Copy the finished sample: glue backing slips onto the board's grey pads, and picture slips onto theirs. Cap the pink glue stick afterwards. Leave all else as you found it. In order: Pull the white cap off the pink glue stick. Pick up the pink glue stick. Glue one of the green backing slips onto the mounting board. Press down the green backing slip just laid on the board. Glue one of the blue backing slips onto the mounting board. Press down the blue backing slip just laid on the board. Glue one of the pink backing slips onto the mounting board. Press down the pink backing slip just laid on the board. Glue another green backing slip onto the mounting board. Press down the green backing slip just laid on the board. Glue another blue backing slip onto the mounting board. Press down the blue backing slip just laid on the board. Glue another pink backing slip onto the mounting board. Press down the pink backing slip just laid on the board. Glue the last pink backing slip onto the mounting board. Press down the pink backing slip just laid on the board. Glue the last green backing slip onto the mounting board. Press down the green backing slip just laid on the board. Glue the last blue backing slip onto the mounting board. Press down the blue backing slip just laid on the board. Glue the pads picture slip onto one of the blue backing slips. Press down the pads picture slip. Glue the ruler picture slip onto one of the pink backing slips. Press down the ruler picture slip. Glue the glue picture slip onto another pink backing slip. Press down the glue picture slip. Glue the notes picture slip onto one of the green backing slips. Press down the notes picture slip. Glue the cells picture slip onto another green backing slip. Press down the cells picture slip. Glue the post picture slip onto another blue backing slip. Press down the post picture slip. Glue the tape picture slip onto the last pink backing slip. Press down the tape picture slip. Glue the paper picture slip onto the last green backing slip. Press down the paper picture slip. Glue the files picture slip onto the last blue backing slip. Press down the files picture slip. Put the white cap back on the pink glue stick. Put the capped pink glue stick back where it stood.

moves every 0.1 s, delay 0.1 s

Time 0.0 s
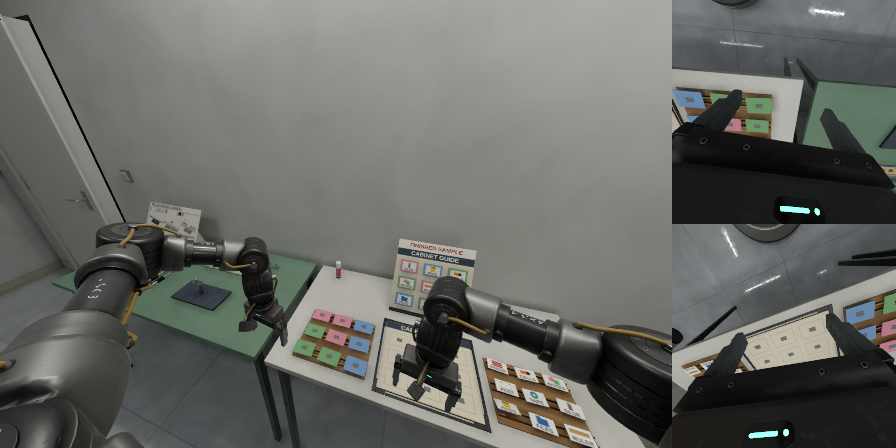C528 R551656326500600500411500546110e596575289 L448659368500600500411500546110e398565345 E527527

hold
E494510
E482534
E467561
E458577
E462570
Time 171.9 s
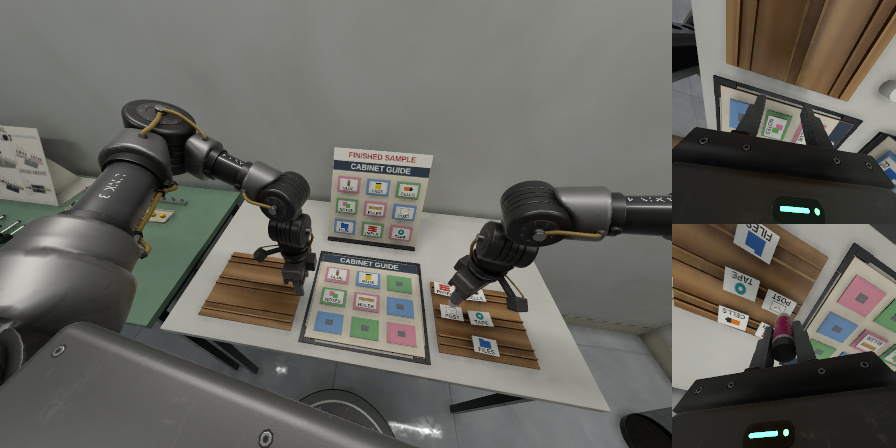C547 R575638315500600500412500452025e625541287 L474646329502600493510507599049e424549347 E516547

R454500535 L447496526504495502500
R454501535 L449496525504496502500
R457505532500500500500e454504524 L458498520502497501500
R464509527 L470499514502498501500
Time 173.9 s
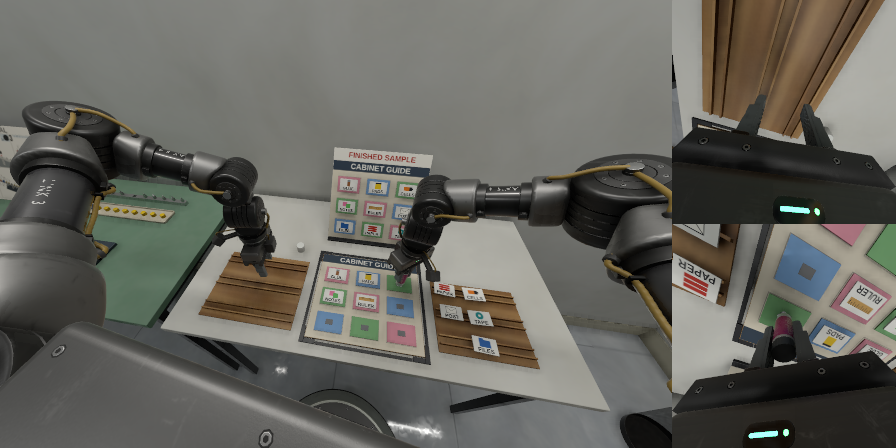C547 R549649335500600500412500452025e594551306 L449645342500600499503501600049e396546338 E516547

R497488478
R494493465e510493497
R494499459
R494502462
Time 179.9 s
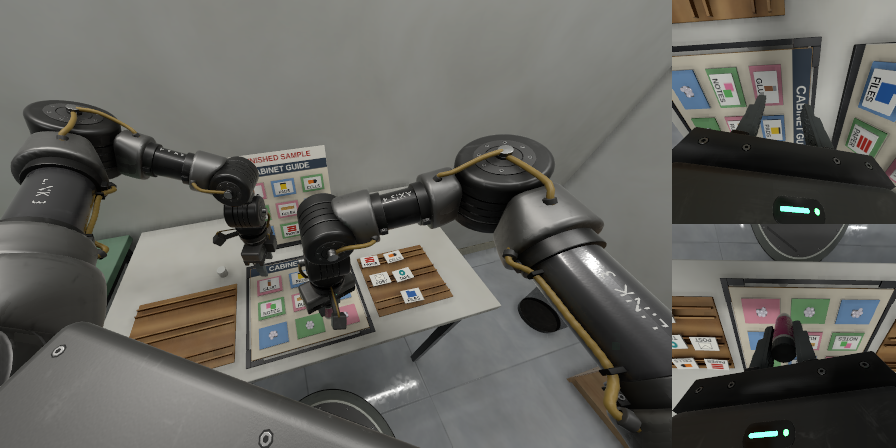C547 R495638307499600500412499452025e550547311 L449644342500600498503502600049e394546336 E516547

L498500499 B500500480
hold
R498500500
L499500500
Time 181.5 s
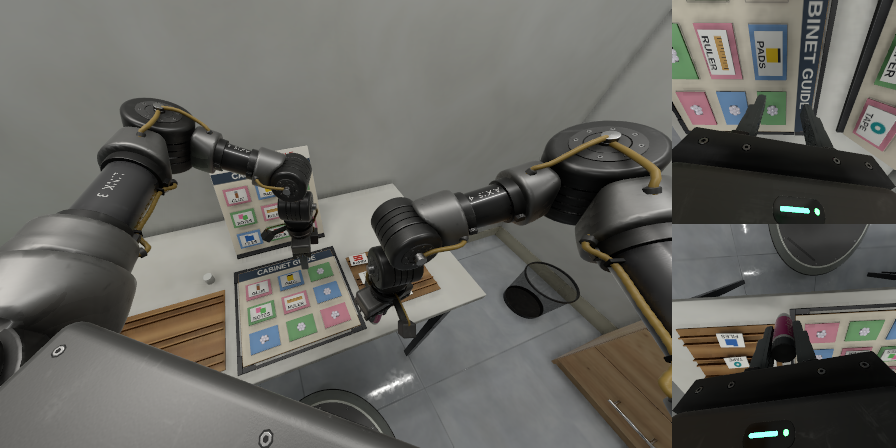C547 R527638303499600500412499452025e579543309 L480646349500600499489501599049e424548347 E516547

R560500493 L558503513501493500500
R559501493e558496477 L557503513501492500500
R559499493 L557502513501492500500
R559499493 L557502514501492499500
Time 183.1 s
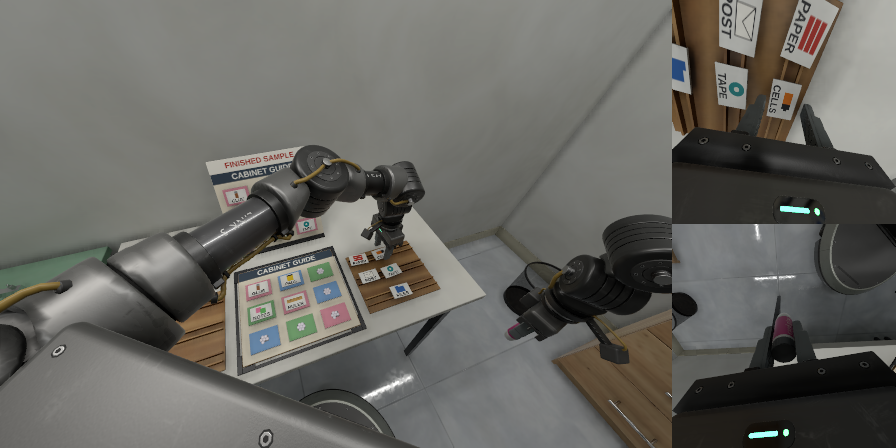C547 R604637293499600500412499452025e647542259 L539655363500600500463500593049e490562333 E516547

hold
hold
hold
R500500500 L500505499
L500509498499500501500
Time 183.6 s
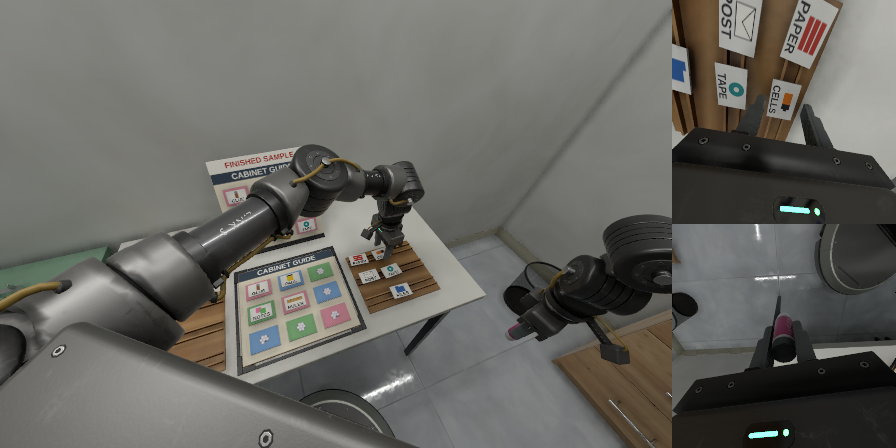C547 R604637293500600500412500452025e647542259 L539655363500600500463500593049e490562333 E516547

L500509498
hold
hold
hold
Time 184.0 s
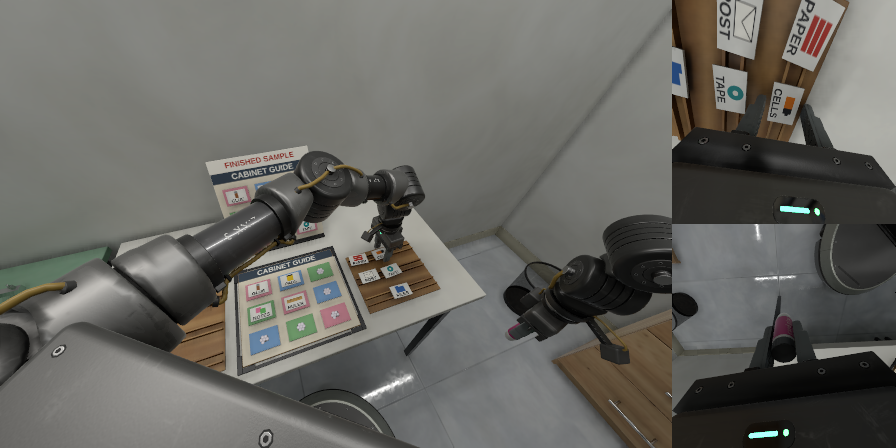C547 R604637293500600500412499452025e647542259 L539658362499600499463500593049e492564331 E516547

L499500500500501500485
hold
L500500500
hold
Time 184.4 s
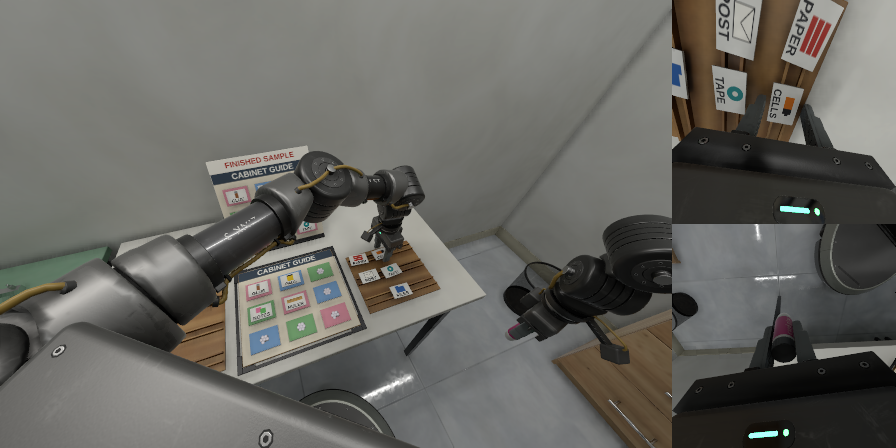C547 R604637293500600500412500452025e647542259 L539658362499600499464500593049e492564331 E516547

hold
hold
L499498500500499499496
L498489499
L494480499500500500500
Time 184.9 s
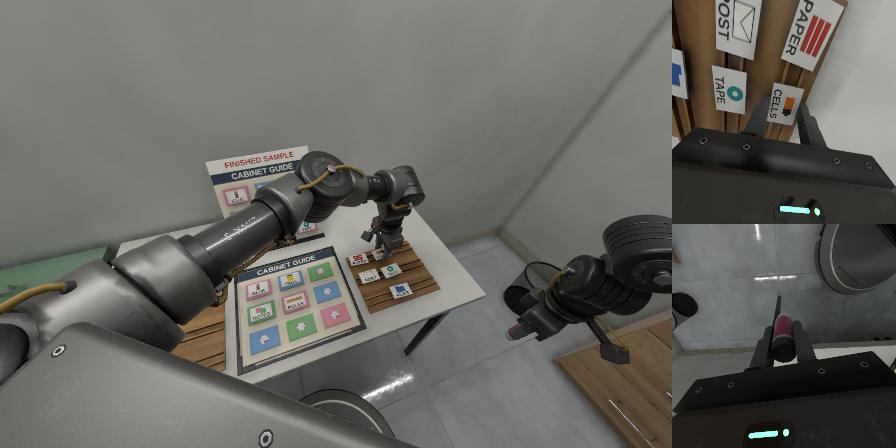C547 R604637293500600500412499452025e647542259 L539658362499600499464500593037e492564332 E516547

L482479494
L467485489500501500500e455479526
L454492485500502500500e442484528
L446496484e439489524
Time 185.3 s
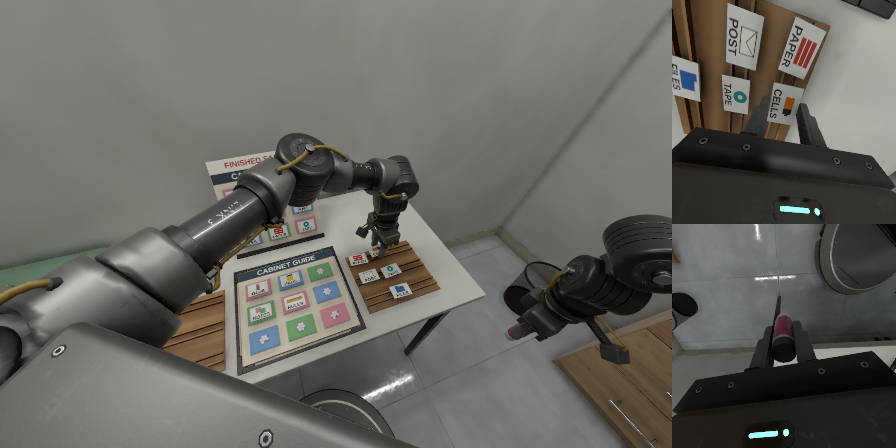C547 R604637293499600500412499452025e647542259 L533651361500600500464500593037e481558338 E516547

L442499482500502500500e437496521
L442500482e438496516
L442502480499502500500e441498512
R500499500 L443500482499502500500e443496507
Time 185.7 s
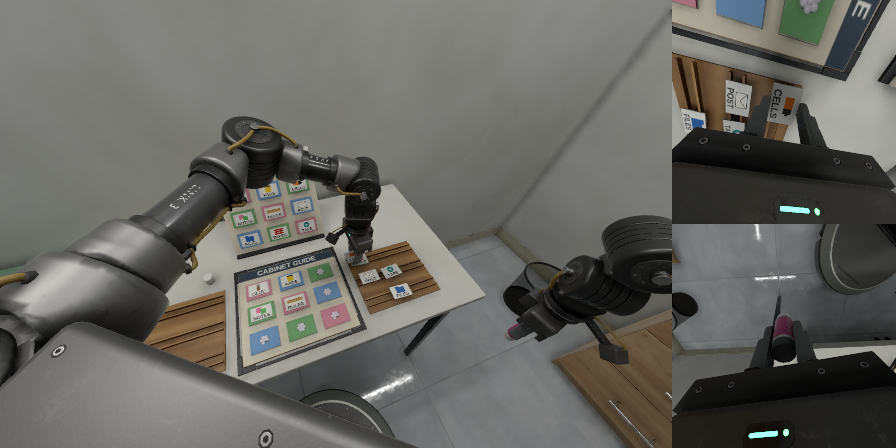C547 R604638293500600500412499452025e647542259 L512651355500600501466499594037e458555346 E516547

L446503483
L453507485500502500500
L467514489
L482517494
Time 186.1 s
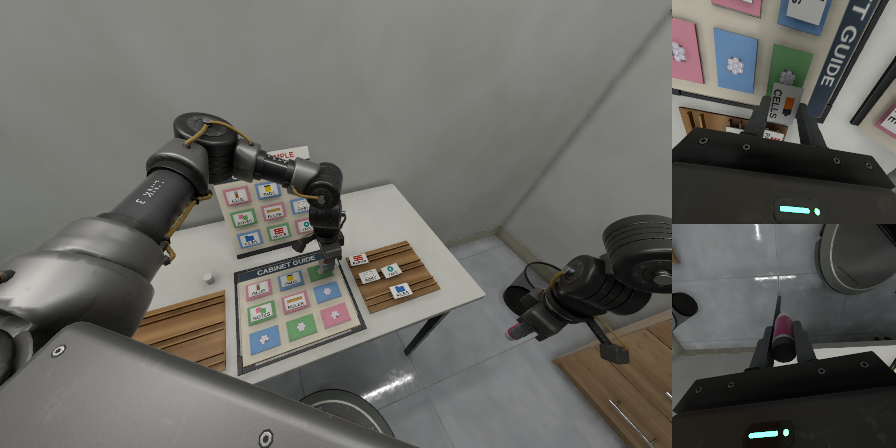C547 R604637293500600500412500452025e647542259 L493652348501600501468500595037e438555349 E516547

L494514497
hold
hold
hold
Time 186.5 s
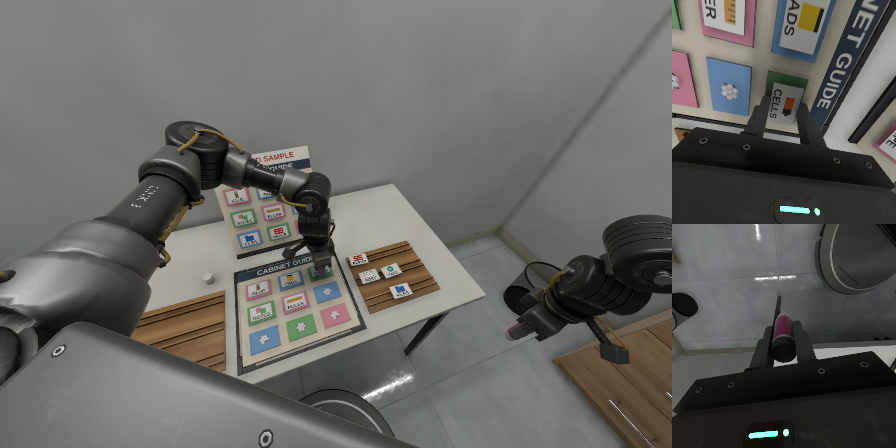C547 R604637293500600500412499452025e647542259 L488657347500600500469500595037e434558348 E516547

L500504499
L501508498
L501508498
L501504499500500500512
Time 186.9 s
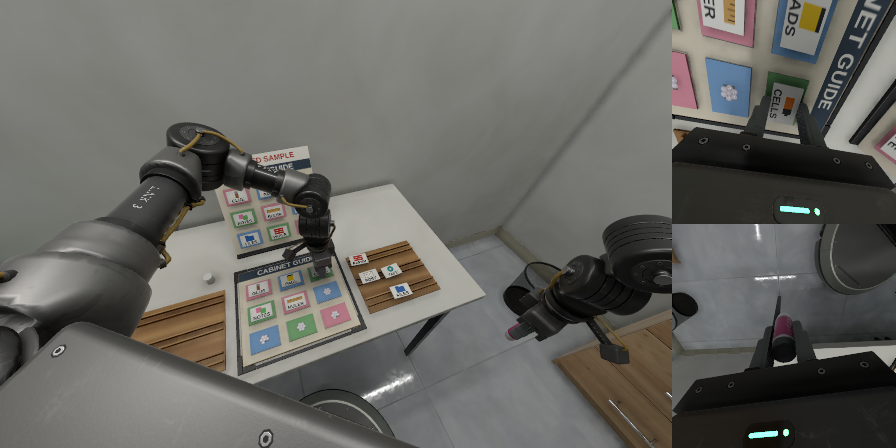C547 R604637293500600500412500452025e647542259 L488658347500600501469500595037e435559348 E516547

hold
hold
hold
L500498500
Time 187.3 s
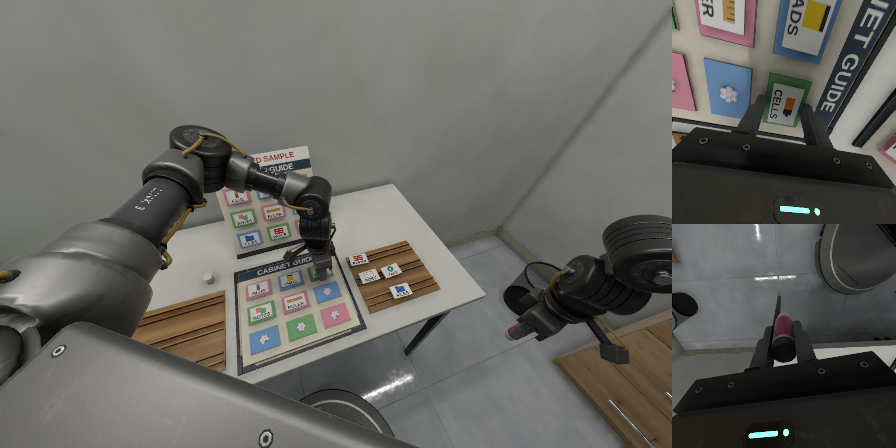C547 R604637293500600500412500452025e647542259 L488659346500600501469500595049e435560348 E516547

L500493498499500499500
L502488495498500498500
L506488488495499496500
L510492481492499493500
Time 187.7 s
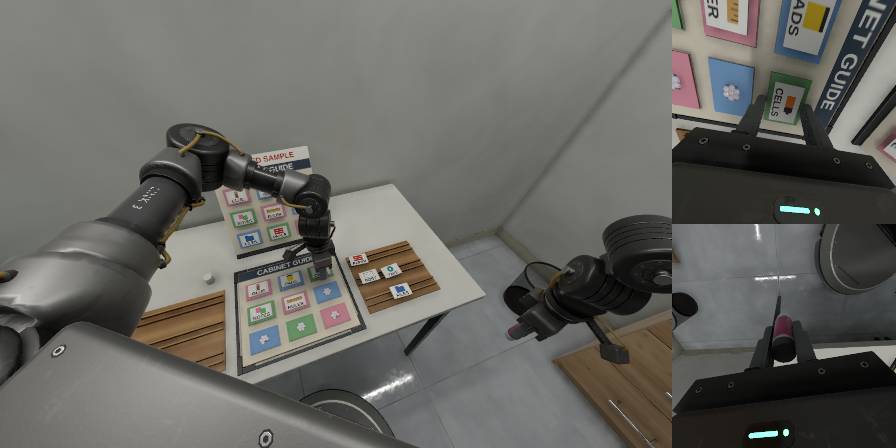C547 R604637293500600500412499452025e647542259 L488657346501600499469501595049e434559348 E516547

L510498482492500494500
L506503488495500496500
L503509495497500498500e501504500
L501513499e502506500
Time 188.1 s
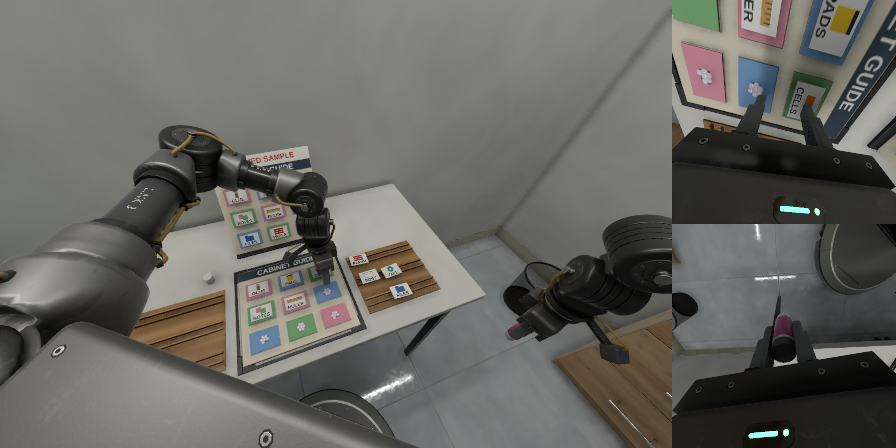C547 R604637293500600500412500452025e647542259 L492655340508599491469511594049e431560348 E516547

L500511500e502505500
Le499507499
L500507500
hold
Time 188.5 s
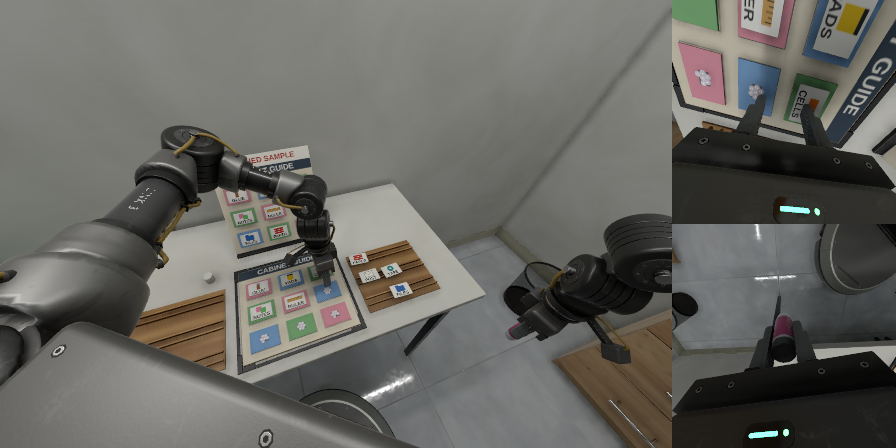C547 R604637293500600500412500452025e647542260 L492657340509599491469511594049e432560349 E516547

hold
L500497500
L503487500
L511480501500500500500
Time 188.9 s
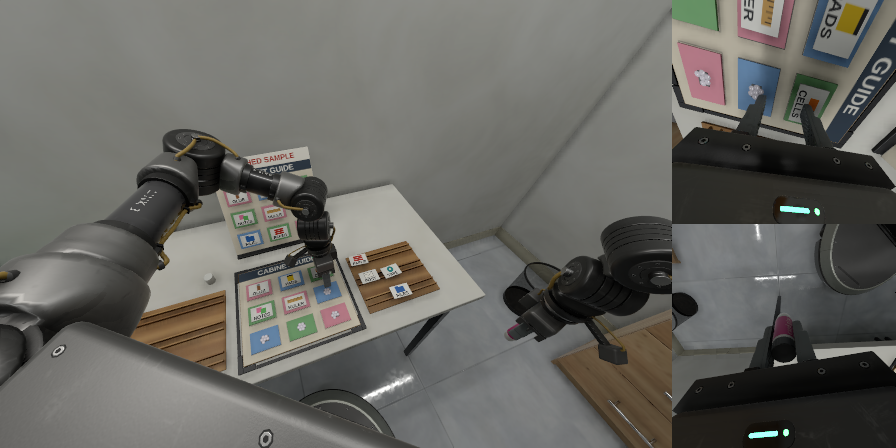C547 R604638293500600500412500452025e647542260 L492658340508599491469511594049e432561348 E516547

L523480501502500501500
L537486501503501503500
L547494502503501504500e557492499
L552499504504501504500
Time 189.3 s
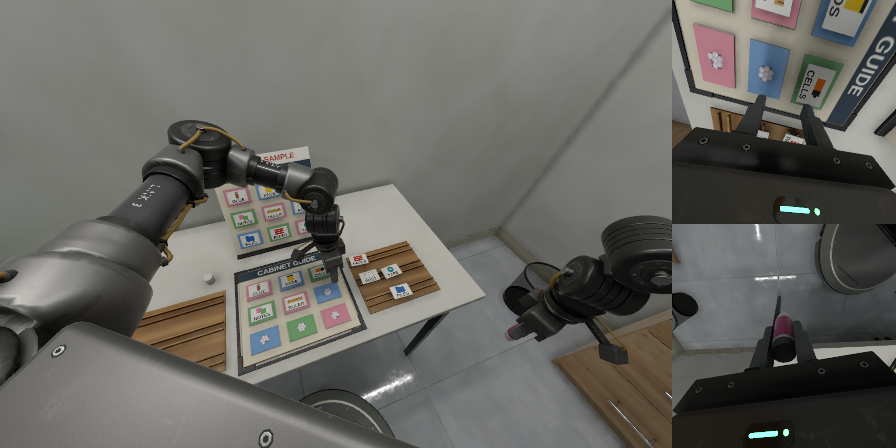C547 R604638293500600500412500452025e647542260 L499651340507599492469510594049e439557349 E516547

L553501504504501504500
L549502503504501503500
L542505502504501503500
L528511501
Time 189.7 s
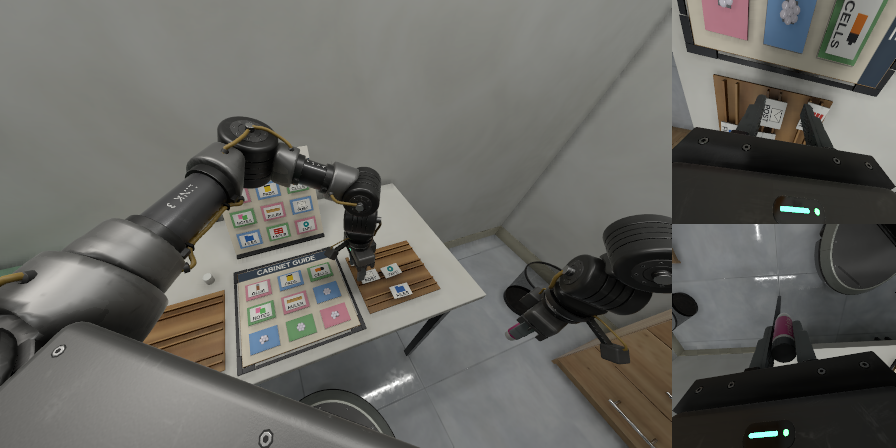C547 R604637293500600500412499452025e647542259 L518650341502600497470504595049e462556345 E516547

L516515500
L506512501
hold
hold
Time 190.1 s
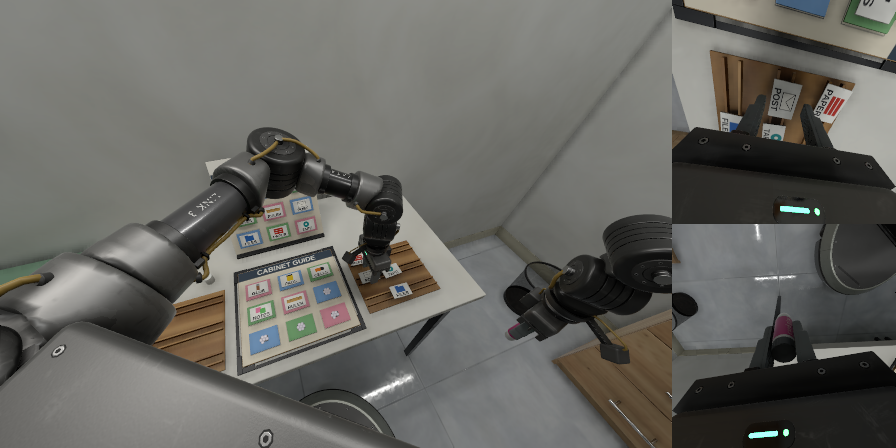C547 R604637293500600500412499452025e647542259 L526655341500600499470501595049e471559342 E516547

L499500499
hold
hold
hold
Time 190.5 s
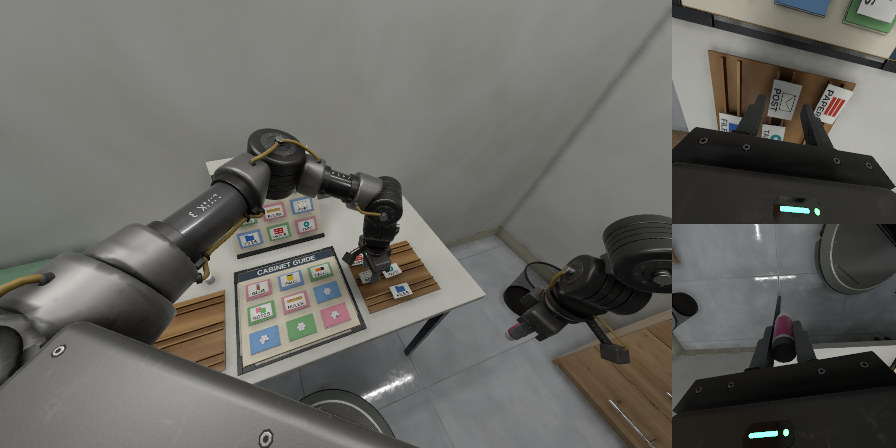C547 R604637293500600500412499452025e647542259 L526655341500600499470501595049e471559342 E516547

L500505499501500500500
L500510499
hold
L500504500
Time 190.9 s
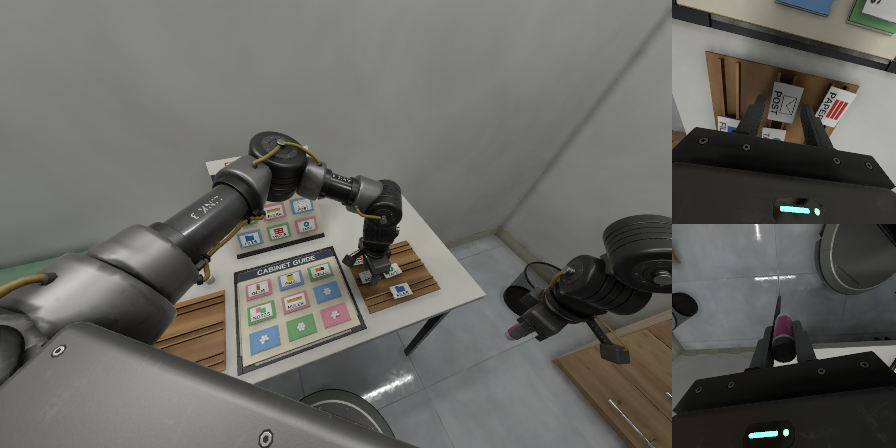C547 R604637293500600500412500452025e647542259 L526657341500600500470500595049e472561342 E516547

hold
hold
L500500500500500500484
hold
hold
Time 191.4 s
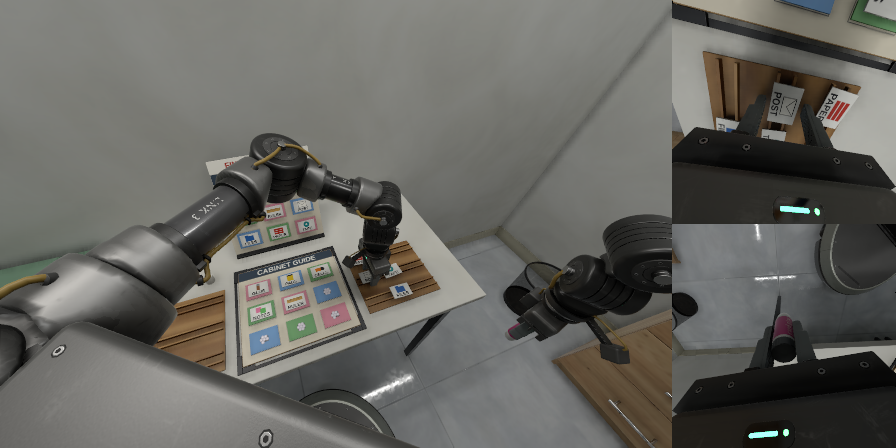C547 R604637293500600500412500452025e647542259 L526658341500600500470500595049e472561342 E516547

hold
hold
hold
L498493499
L496482498
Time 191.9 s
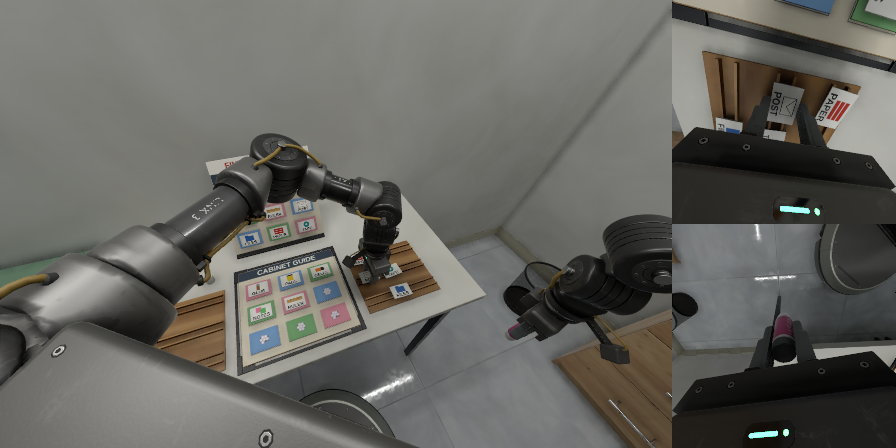C547 R604637293500600500412499452025e647542259 L526658341500600500470500595037e472561342 E516547

L487477495e486481506
L472481490500499500500
L455489484500499501500
L445495480
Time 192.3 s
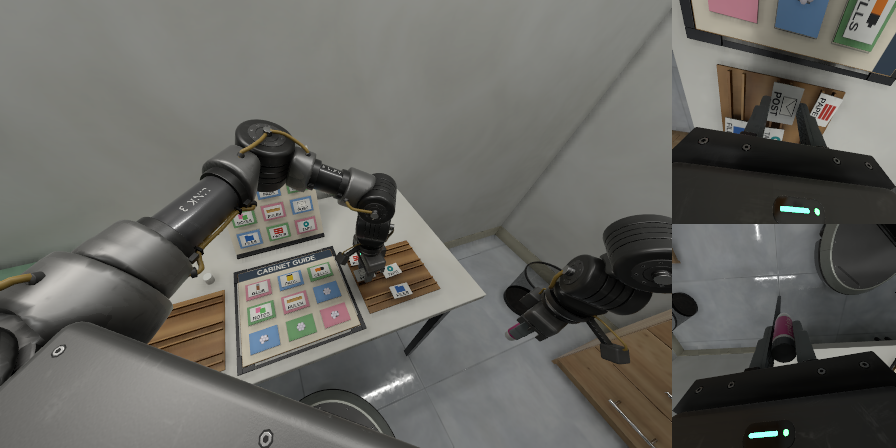C547 R604637293499600500412499452025e647542259 L520651339500600500469500595037e467556344 E516547

L443500479
L445504479500499500500e455501507
Re499498501 L456510483
L471516489
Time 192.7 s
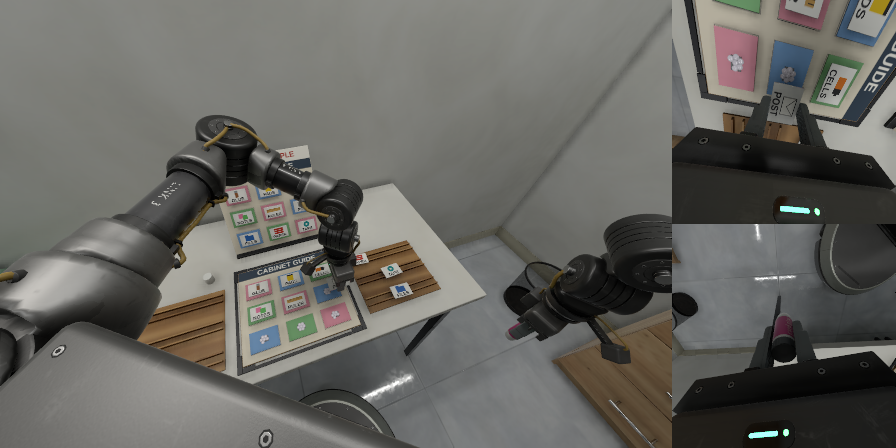C547 R604637293500600500412499452025e647541259 L499650331500600501469499595037e450555348 E516547

L486516495
hold
L499504500
hold
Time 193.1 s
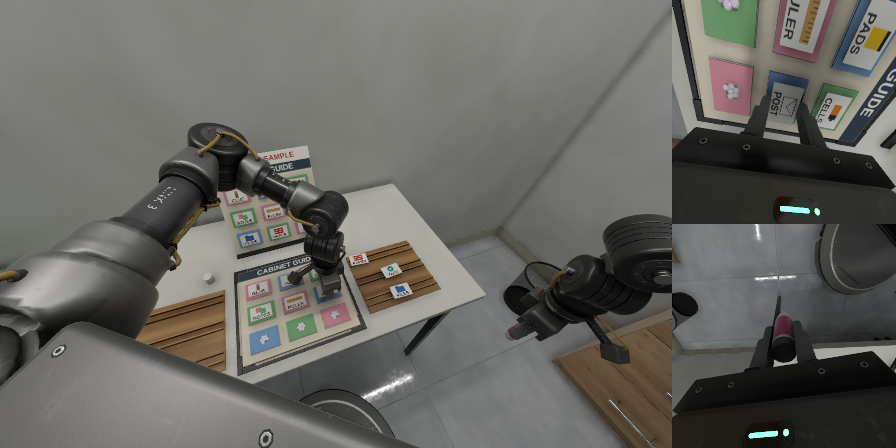C547 R604637293500600500412500452025e647541259 L494656329500600501468499595037e444559348 E516547

hold
hold
hold
L501505500
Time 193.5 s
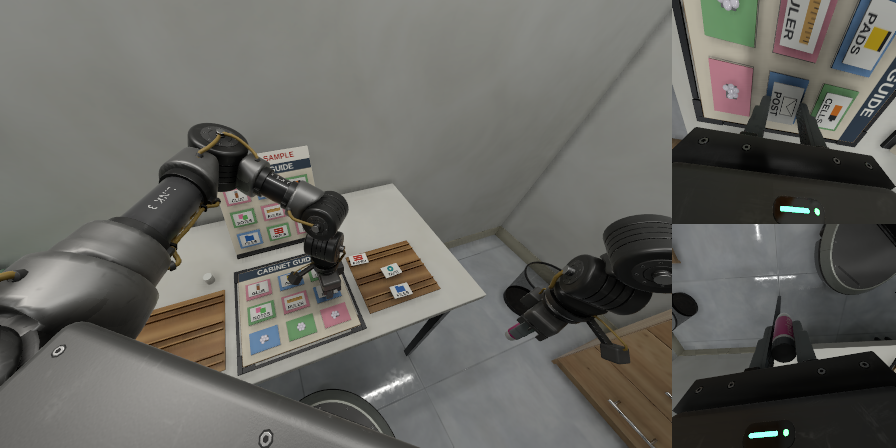C547 R604637293500600500412500452025e647541259 L494656329500600501468499595037e444559348 E516547

L501509499
L500509499
L500504500500499500512
hold
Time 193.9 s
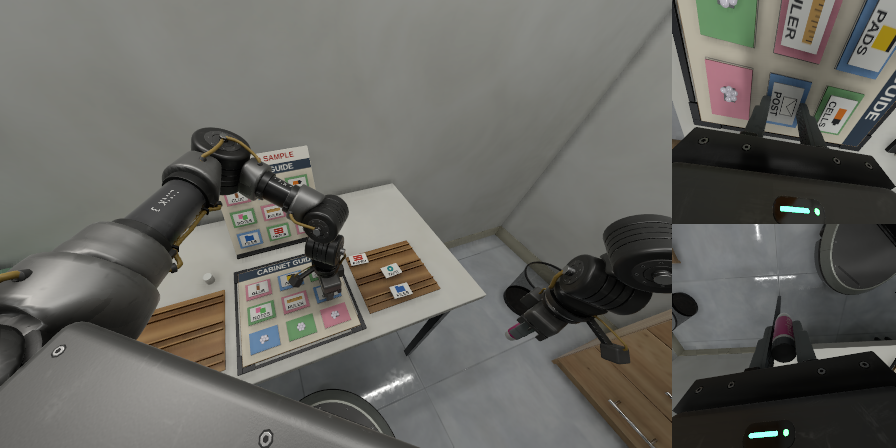C547 R604637293500600500412499452025e647541259 L494658329500600500468500595037e444561348 E516547

hold
hold
L500499500
L501494498499500500500
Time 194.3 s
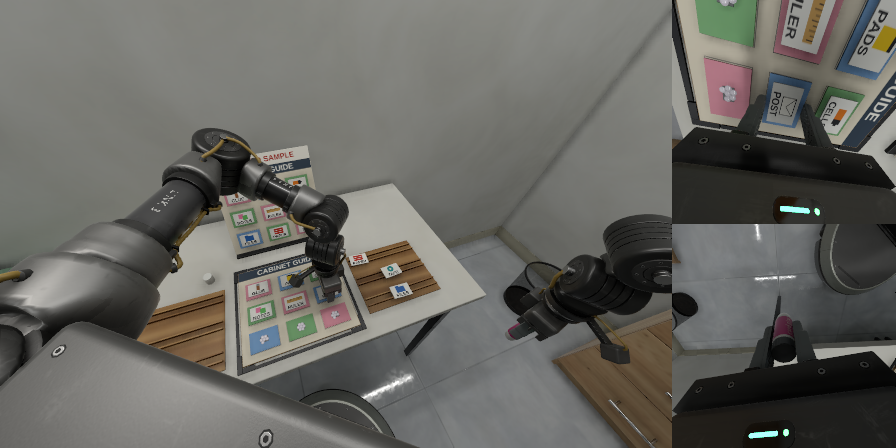C547 R604637293500600500412499452025e647541259 L494659329500600500468500595049e444561348 E516547

L502489495498500498500
L507488488495500495500
L510491481492500493500
L509497482492501493500
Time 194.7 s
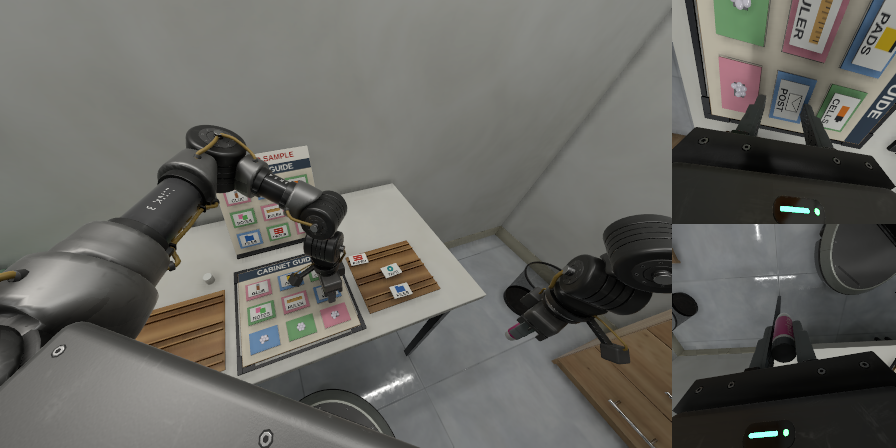C547 R604637293500600500412499452025e647541259 L495655326503600496468505594049e442560348 E516547

L505503488
L502509495498500498500
L501513498
L500510500
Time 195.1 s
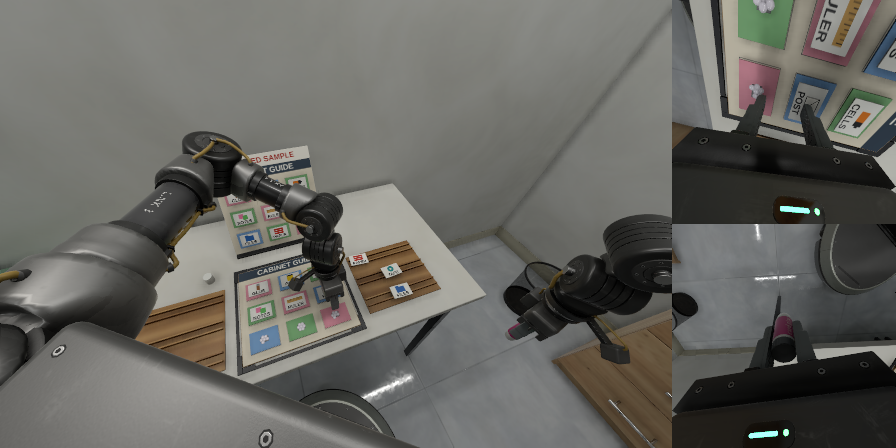C547 R604637293500600500412500452025e647541259 L497657322508599490468512594049e440563348 E516547

L500507500
L500507500
hold
hold
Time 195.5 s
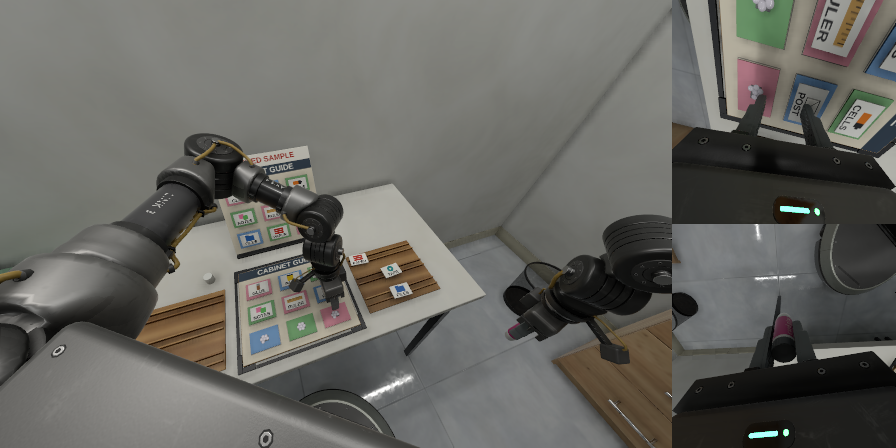C547 R604637293500600500412500452025e647541260 L497657323508599491468511594049e440564348 E516547

L501495500
L503485502
L514479508499500500500
L526481514500499501500
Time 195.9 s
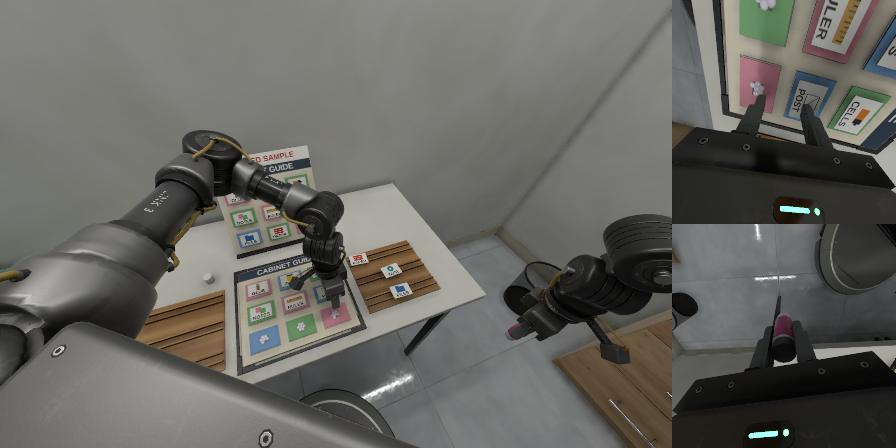C547 R604637293500600500412499452025e647541259 L498654322508599491468512594049e440562348 E516547

L540489520502499502500
L549495525502499502500e550491496
L553499527503499503500
L554500528503498503500
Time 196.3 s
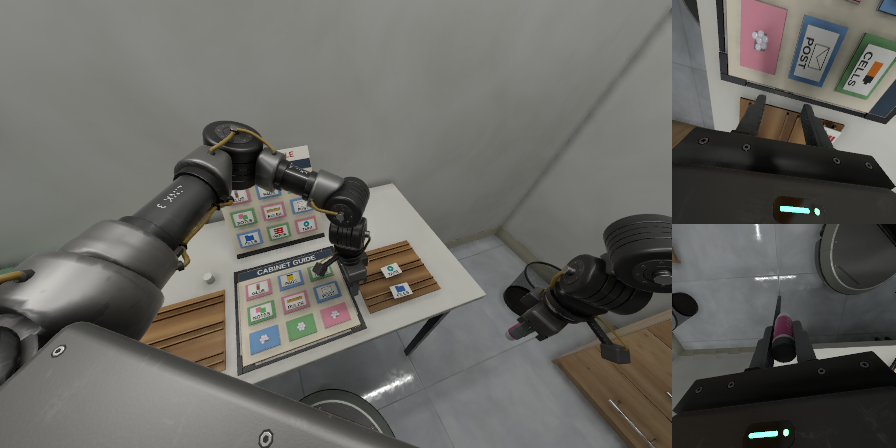C547 R604637293500600500412500452025e647541259 L513650330506600492467509594049e452557347 E516547

L553500527503498503500
L552501527503498502500
L550502526503499502500
L545505524503499502500
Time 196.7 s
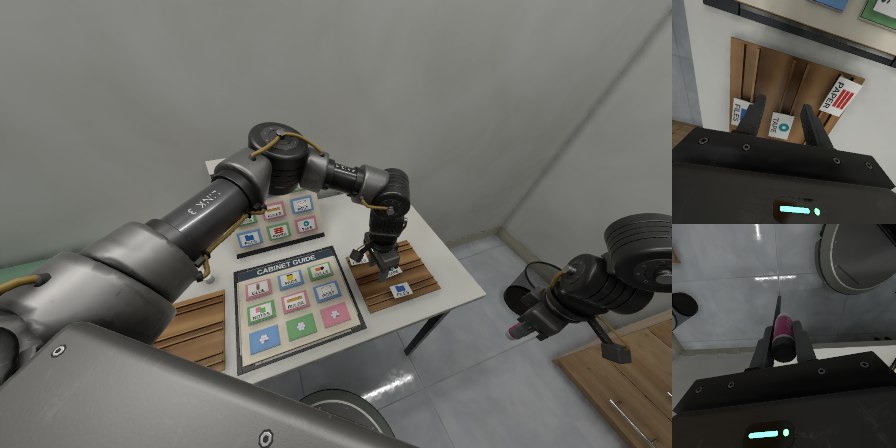C547 R604637293500600500412500452025e647541259 L533650340502600496464505593049e473556342 E516547

L532511517
L518516510502499501500
L506513504
L501507501
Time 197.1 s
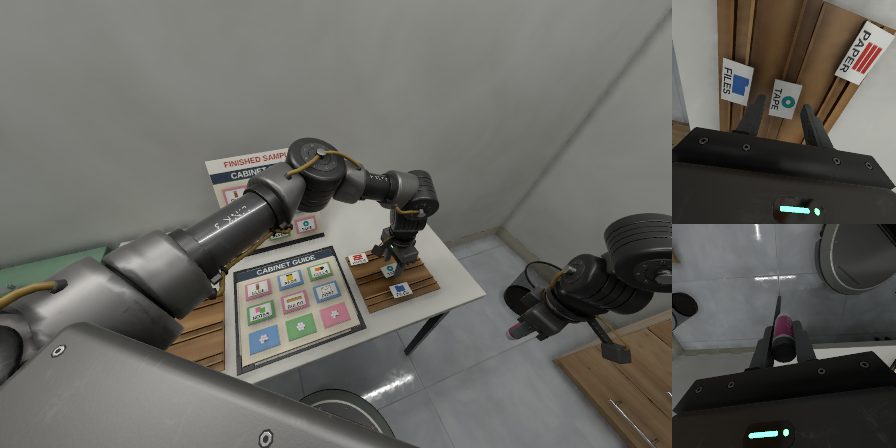C547 R604637293500600500412499452025e646541259 L544654346500600498463502593049e489559334 E516547

hold
hold
hold
L500504500501500500500
L499508500502500500500
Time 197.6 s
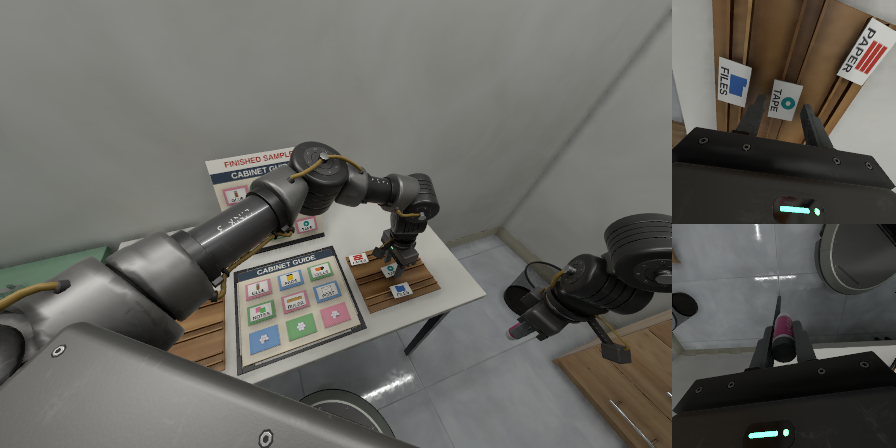C547 R604637293500600500412499452025e647541259 L544655346500600498463502593049e490561333 E516547

L499508500
hold
L500501500
hold
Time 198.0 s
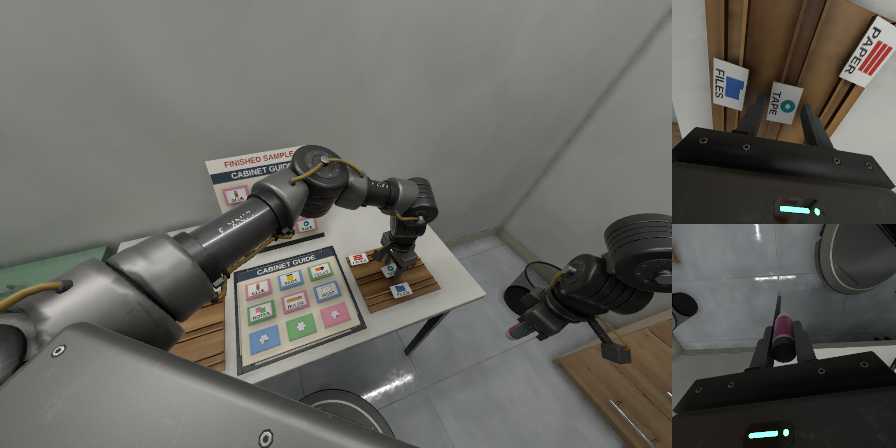C547 R604637293500600500412499452025e647541259 L544657346500600500463500593049e490562333 E516547

hold
L500500500500500500485
hold
hold
hold
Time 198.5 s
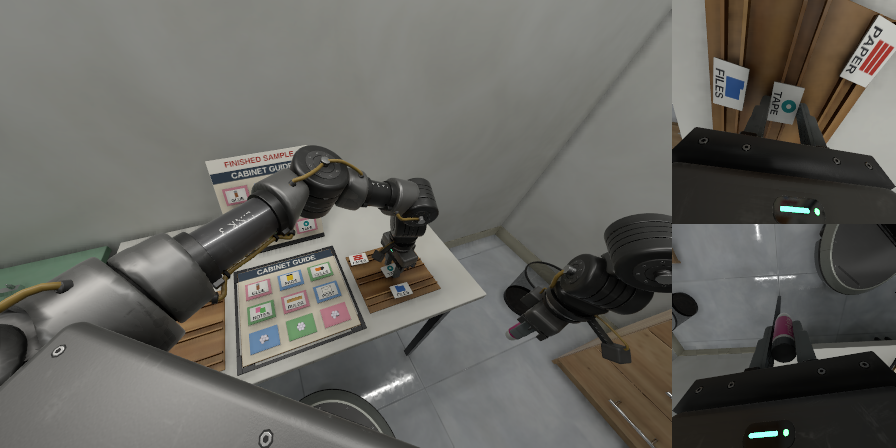C547 R604637293500600500412499452025e647541259 L544657346500600500463500593038e491562332 E516547

L498494499
L497483498500501500496e494485504
L489477492e486479511
L477480483
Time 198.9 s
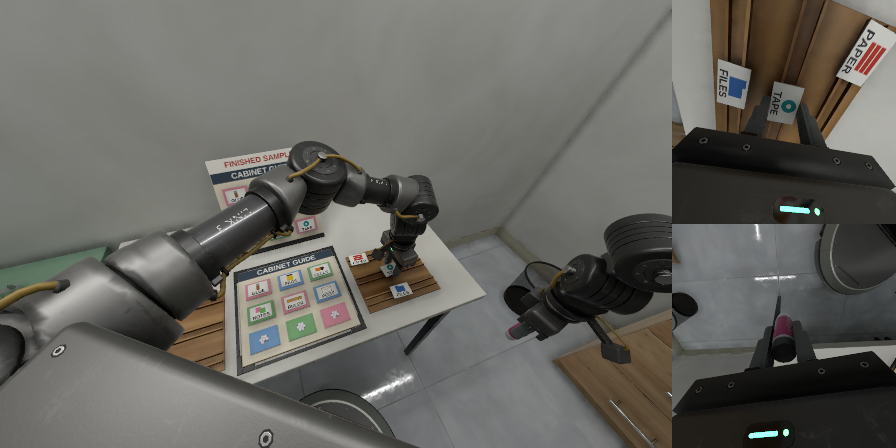C547 R604637293500600500412499452025e647541259 L544654345500600500464500593037e489561333 E516547

L464489473500501500500
L456495467
L451499463499502500500
L450501461e462502515
